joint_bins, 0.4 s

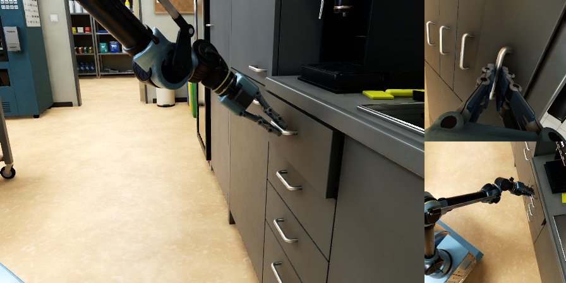R joints -80 24 132 -36 51 -42, 501 757 77, 55 54 -64, 45 46 77, 11. Camera 869 -20 318, -56 77 -32, 81 59 -1

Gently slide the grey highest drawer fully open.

117 114 134 124 137 137 0
